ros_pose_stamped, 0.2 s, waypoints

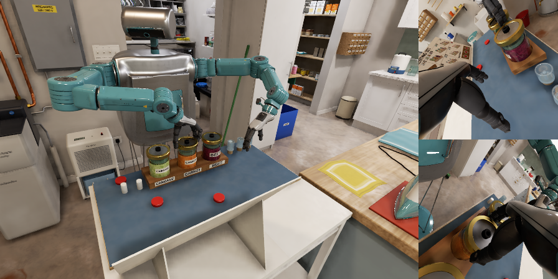R 403 -12 1048, 0 0 -100, -20 98 0, 83, tips 15 -1 124, 21 97 125, 4 97 125. L 502 261 1024, 0 -1 -100, -27 96 -1, 96, tips 15 13 123, 21 -106 124, 4 -107 125. Base. Camera 1086 -331 1480, -74 46 -49, 51 86 4
right_pose: {position: {x: 0.4030, y: -0.0121, z: 1.0480}, orientation: {x: -0.101, y: 0.995, z: -0.002, w: 0.002}}
right_gripper: {position: 0.0826}
right_thumb: {thumb_x: 0.0152, thumb_y: -0.0006, thumb_z: 0.1242}
right_index: {index_x: 0.0212, index_y: 0.0968, index_z: 0.1252}
right_middle: {middle_x: 0.0040, middle_y: 0.0972, middle_z: 0.1250}
left_pose: {position: {x: 0.5021, y: 0.2606, z: 1.0243}, orientation: {x: 0.134, y: -0.991, z: 0.003, w: 0.001}}
left_gripper: {position: 0.0960}
left_thumb: {thumb_x: 0.0154, thumb_y: 0.0126, thumb_z: 0.1228}
left_index: {index_x: 0.0208, index_y: -0.1060, index_z: 0.1240}
left_middle: {middle_x: 0.0037, middle_y: -0.1067, middle_z: 0.1249}
base: {forward: 0.0000, left: 0.0000, turn_left: 0.000}

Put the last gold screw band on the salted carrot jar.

right_pose: {position: {x: 0.4025, y: -0.0105, z: 1.0470}, orientation: {x: 0.073, y: 0.997, z: 0.004, w: 0.000}}
right_gripper: {position: 0.0675}
right_thumb: {thumb_x: 0.0160, thumb_y: 0.0136, thumb_z: 0.1251}
right_index: {index_x: 0.0212, index_y: 0.0883, index_z: 0.1264}
right_middle: {middle_x: 0.0038, middle_y: 0.0931, middle_z: 0.1255}
left_pose: {position: {x: 0.5025, y: 0.2611, z: 1.0241}, orientation: {x: 0.134, y: -0.991, z: 0.003, w: 0.001}}
left_thumb: {thumb_x: 0.0154, thumb_y: 0.0126, thumb_z: 0.1233}
left_index: {index_x: 0.0208, index_y: -0.1064, index_z: 0.1239}
left_middle: {middle_x: 0.0046, middle_y: -0.1073, middle_z: 0.1247}
